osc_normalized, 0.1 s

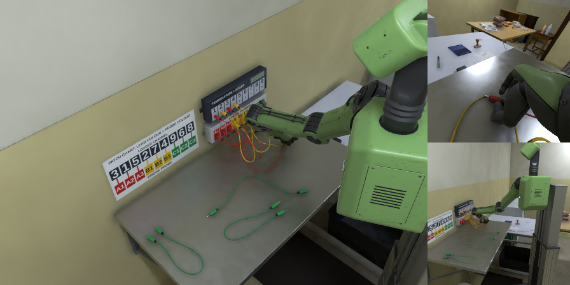R 360 -559 12, -1 -38 -93, -100 3 0, 10, tips 17 29 107, 18 64 108, 7 44 74, -10 40 66. Base. Camera 157 630 1030, 32 -69 -65, -93 -35 -8

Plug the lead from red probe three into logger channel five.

[-0.004, -0.003, -0.029, 0.008, -0.011, -0.008, 0.80, 0.000, 0.000, 0.000, 0.000, 0.000, 0.000, 0.000, 0.000, 0.000, 0.000, 0.000, 0.000, 0.000, 0.000, 0.000]
